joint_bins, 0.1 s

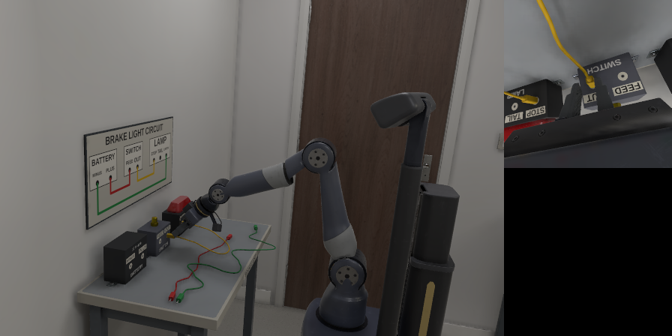R joints 0 24 87 -5 26 6, 634 -10 914, 67 -4 -74, 5 100 -1, 24. Torso joints 332. Base. Camera 101 1249 1461, 22 -95 -22, -97 -24 7

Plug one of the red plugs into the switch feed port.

125 125 131 106 132 160 83 128 128 128 128
